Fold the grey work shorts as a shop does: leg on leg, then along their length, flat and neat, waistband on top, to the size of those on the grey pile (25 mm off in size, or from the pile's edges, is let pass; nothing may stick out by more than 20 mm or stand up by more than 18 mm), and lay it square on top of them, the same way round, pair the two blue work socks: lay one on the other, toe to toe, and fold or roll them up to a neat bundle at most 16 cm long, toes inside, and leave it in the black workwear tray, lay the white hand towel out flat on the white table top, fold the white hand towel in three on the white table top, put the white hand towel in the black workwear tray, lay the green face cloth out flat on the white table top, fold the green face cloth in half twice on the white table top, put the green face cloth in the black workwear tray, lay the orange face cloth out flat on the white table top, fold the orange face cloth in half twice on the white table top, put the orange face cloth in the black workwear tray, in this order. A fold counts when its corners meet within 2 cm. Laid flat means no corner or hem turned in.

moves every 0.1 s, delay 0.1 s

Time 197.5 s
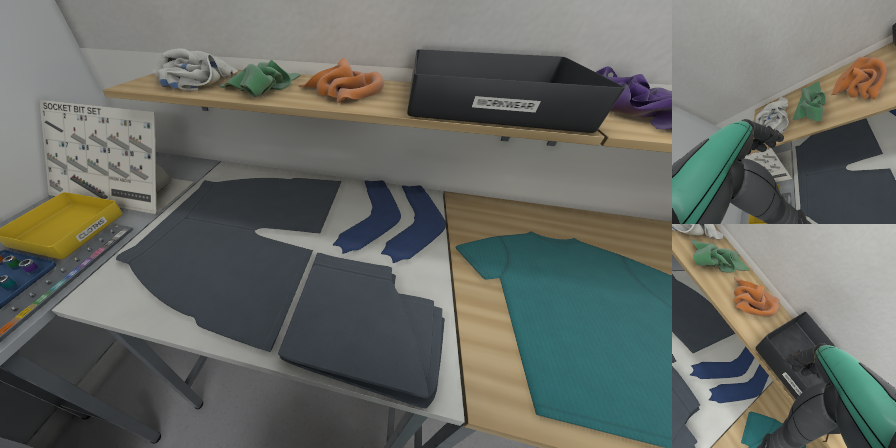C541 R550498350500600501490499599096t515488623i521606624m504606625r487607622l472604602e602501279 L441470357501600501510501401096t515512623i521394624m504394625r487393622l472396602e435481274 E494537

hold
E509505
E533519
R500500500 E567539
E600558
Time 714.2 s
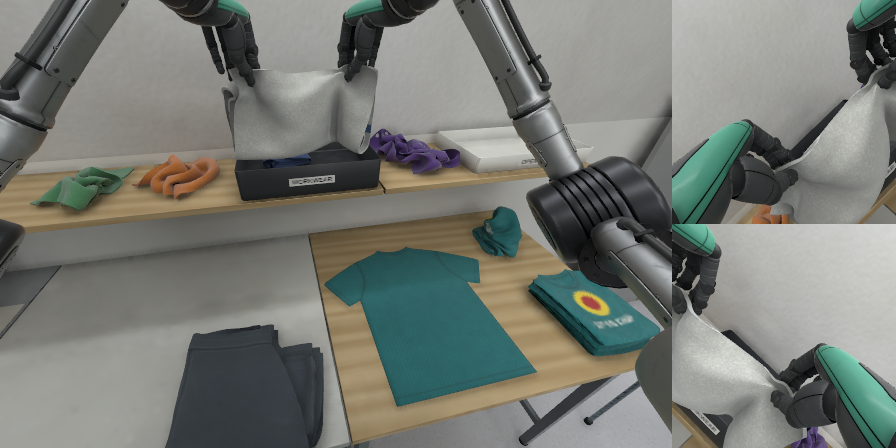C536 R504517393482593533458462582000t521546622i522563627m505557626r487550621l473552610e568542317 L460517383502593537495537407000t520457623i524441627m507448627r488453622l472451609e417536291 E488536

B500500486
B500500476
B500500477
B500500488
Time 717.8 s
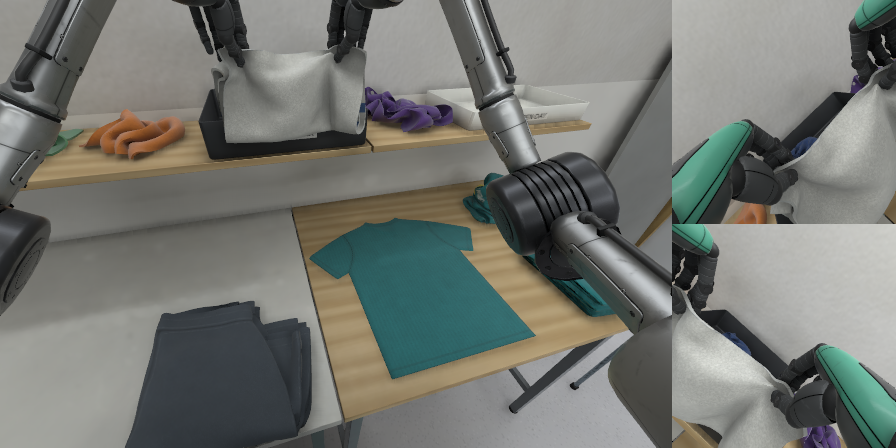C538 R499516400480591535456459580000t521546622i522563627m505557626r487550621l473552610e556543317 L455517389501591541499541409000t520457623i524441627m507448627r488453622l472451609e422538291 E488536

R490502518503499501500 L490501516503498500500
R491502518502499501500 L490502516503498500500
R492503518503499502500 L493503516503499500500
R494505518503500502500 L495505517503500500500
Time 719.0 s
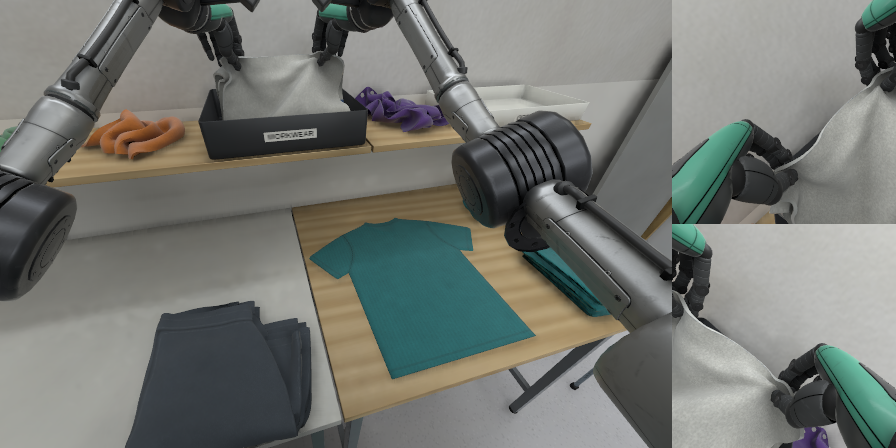C538 R490522425473585545457448574000t521546622i522564627m505557626r487550621l473552610e543532317 L446522413499586552501552414000t520457623i524441627m507447627r488453622l472451609e430533293 E488536

R497503510502500501500 L497502510502500500500
R499500503
hold
hold
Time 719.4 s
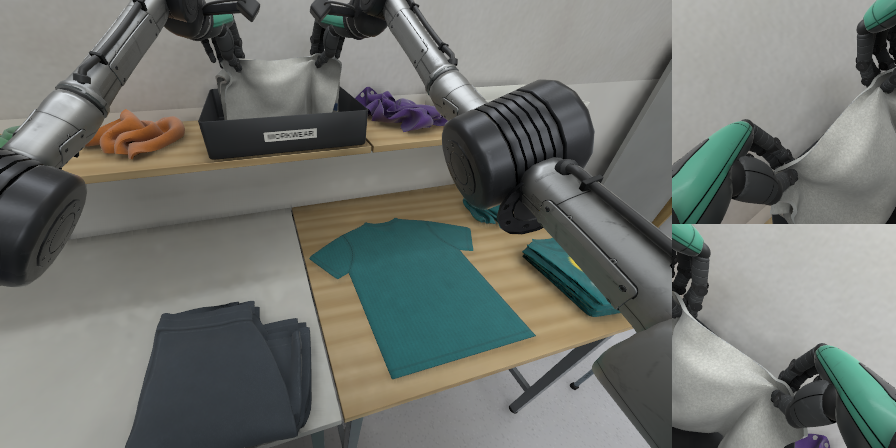C538 R489524430472584547458446572000t521547622i522564627m505557626r487550621l473552610e538526315 L445524417500584554501554416000t520457623i524441627m507447627r488453622l472451609e433529293 E488536

L500500500
hold
hold
hold
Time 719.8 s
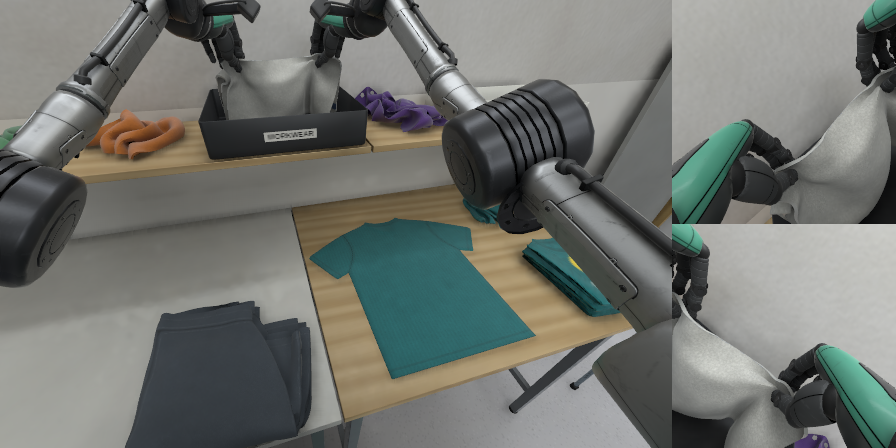C538 R489523430472584547458445572000t521547622i522564627m505557626r487550621l473552610e538526315 L445524417499584554501554416000t520457623i524441627m507447627r488453622l472451609e433529294 E488536

hold
hold
hold
hold
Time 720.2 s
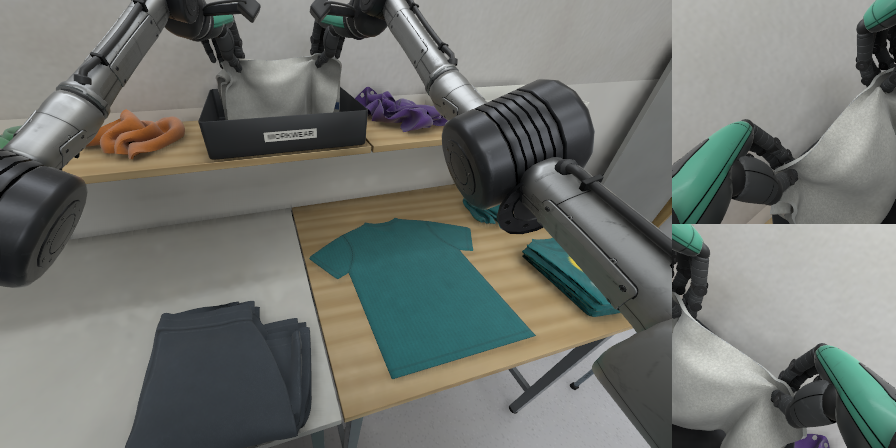C538 R489523430472584547458445572000t521547622i522564627m505557626r487550621l473552610e538526315 L445524417499584554501554416000t520457623i524441627m507447627r488453622l472451609e433529294 E488536

hold
hold
hold
hold
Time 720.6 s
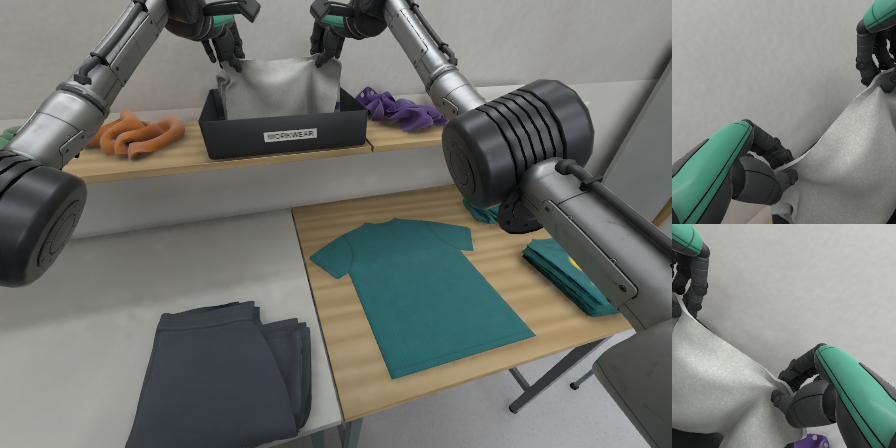C538 R489523430472584547458445572000t521547622i522564627m505557626r487550621l473552610e538526315 L445524417499584554501554416000t520457623i524441627m507447627r488453622l472451609e433529294 E488536

hold
hold
hold
hold
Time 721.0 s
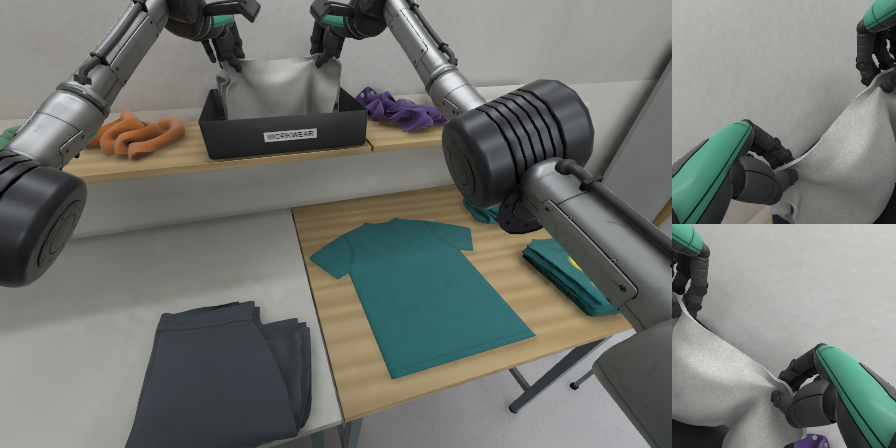C538 R489523430472584547458445572000t521547622i522564627m505557626r487550621l473552610e538526315 L445524417499584554501554416000t520457623i524441627m507447627r488453622l472451609e433529294 E488536

hold
hold
hold
hold
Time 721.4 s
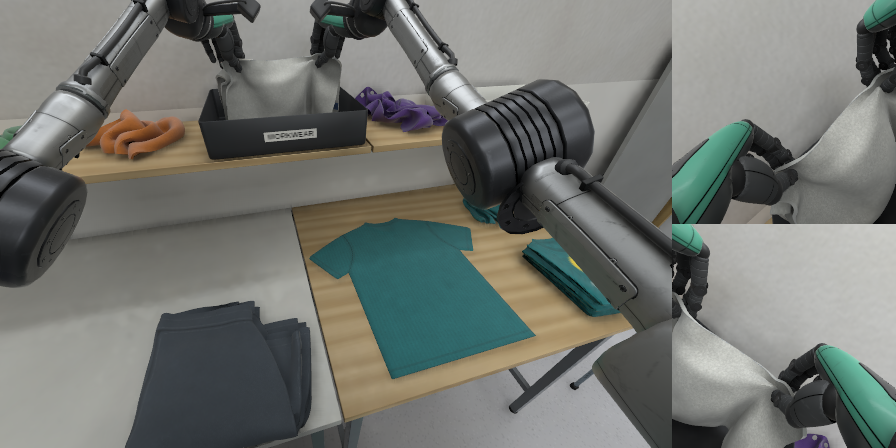C538 R489523430472584547458445572000t521547622i522564627m505557626r487550621l473552610e538526315 L445524417499584554501554416000t520457623i524441627m507447627r488453622l472451609e433529294 E488536

hold
hold
hold
hold
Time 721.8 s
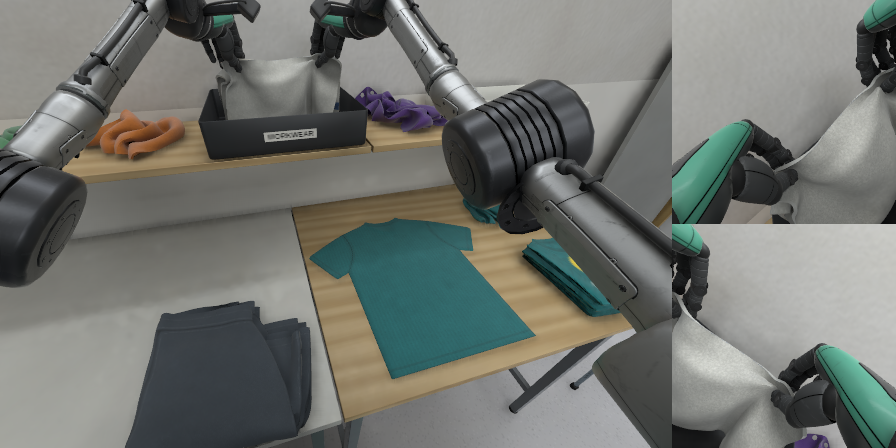C538 R489523430472584547458445572000t521547622i522564627m505557626r487550621l473552610e538526315 L445524417499584554501554416000t520457623i524441627m507447627r488453622l472451609e433529294 E488536

hold
R502499493499500499500 L502499493499500500500
R504499486498500499500 L504499486498500500500
R505499483498500499500 L505499483498500500500
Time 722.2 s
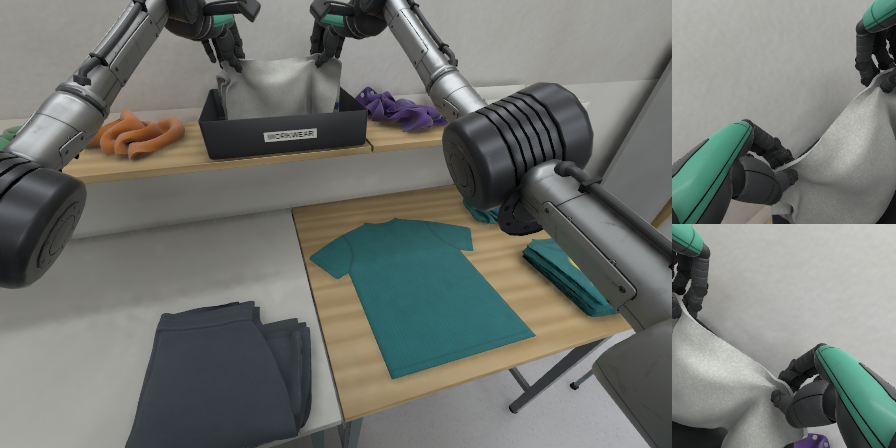C538 R489523429473584547457446573000t521547622i522564627m505557626r487550621l473552610e539528316 L445524416500584554501554416000t520457623i524441627m507447627r488453622l472451609e432531293 E488536

R504499482498500499500 L505499483497500500500
R504499482497500498500 L505499483497500500500
R505499483497499498500 L505499483497500500500
R504499484498499499500 L505499484497500500500
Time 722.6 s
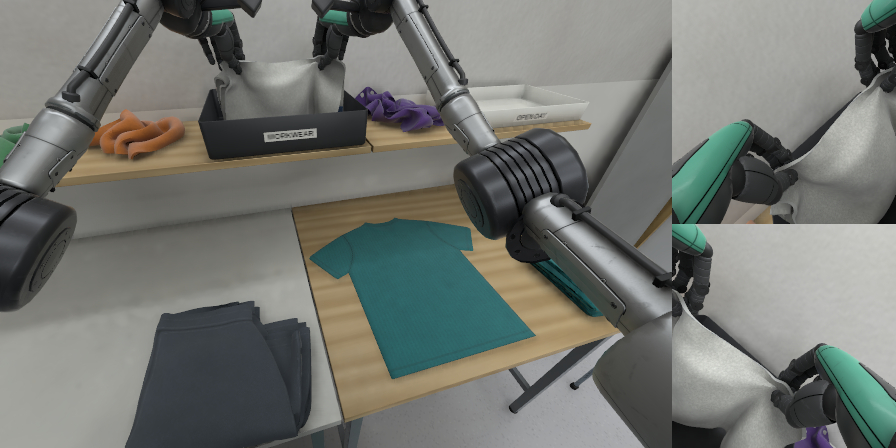C538 R491523421475586544457449575000t521546622i522564627m505557626r487550621l473552610e545537317 L447523409499586551501551414000t520457623i524441627m507447627r488453622l472451609e427537293 E488536

R504499484498500499500 L505499484497500500500
R505499483497500499500 L505499484497500500500e491504497
R505498483497500499500 L505499484497500500500
R504499483497500498500 L505499484497500499500
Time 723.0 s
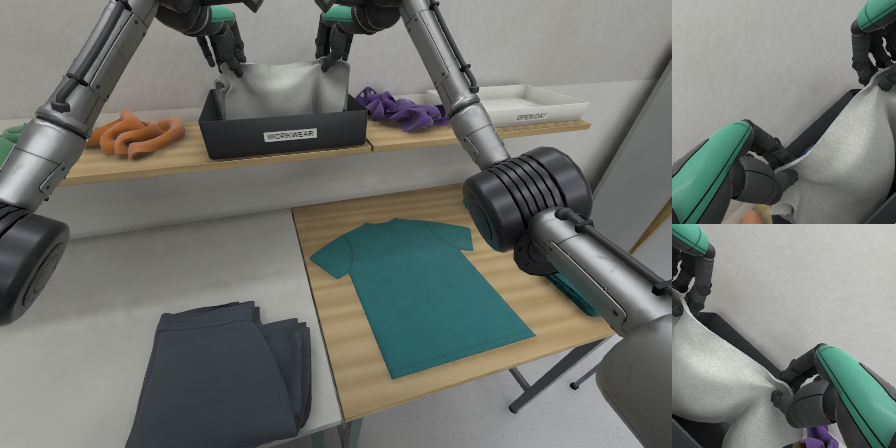C538 R493523414476588541456453576000t521546622i522564627m505557626r487550621l473552610e550542317 L449523402499588547501547412000t520457623i524441627m507447627r488453622l472451609e424540292 E488536

R504499485 L505499485497500499500
R502499491498499499500 L502499490
hold
hold
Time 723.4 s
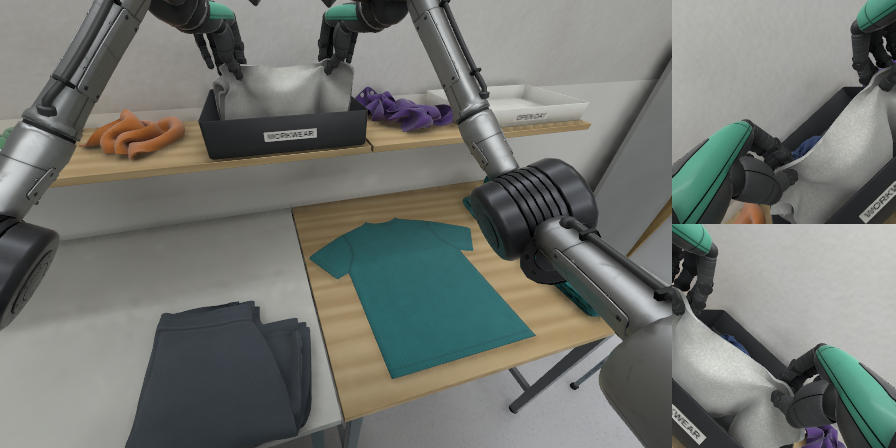C538 R495523408478590538454456577000t521546622i522563627m505557626r487550621l473552610e552545317 L451523396499590544501544410000t520457623i524441627m507447627r488453622l472451609e421541291 E488536

R500500500500500500500
R500500499
hold
hold
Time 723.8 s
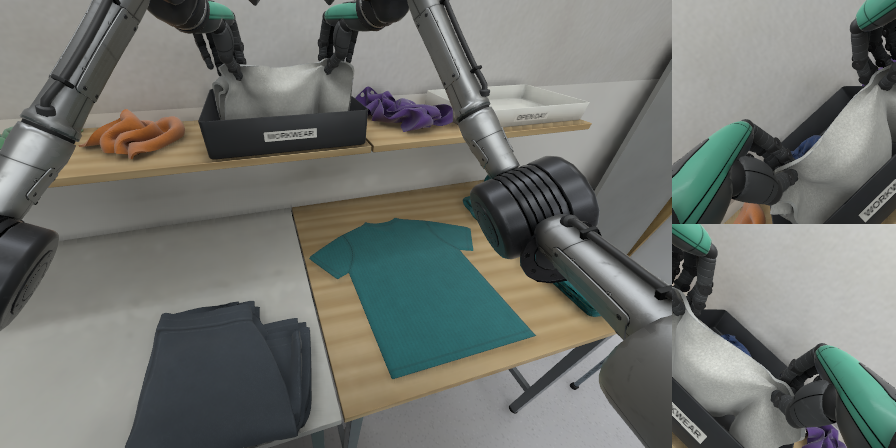C538 R495523408478590538454456577000t521546622i522563627m505557626r487550621l473552610e552544317 L451523396500590544501544410000t520457623i524441627m507447627r488453622l472451609e422541291 E488536

hold
R500499500
R500498500 L500499500
Re502500502 L501498500e501501502
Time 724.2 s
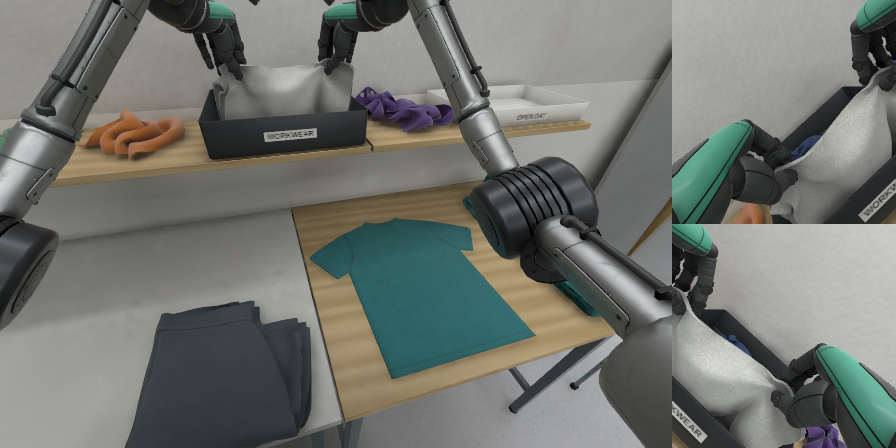C538 R495523408478590538454456577000t521546622i522563627m505557626r487550621l473552610e552544317 L451523396500590544501544410000t520457623i524441627m507447627r488453622l472451609e422541291 E488536

Re501502503 L501498499e501503503
Re498505504 Le501505504
R500496500e497504504 Le502504504
Re496506505 L499499500e503506505
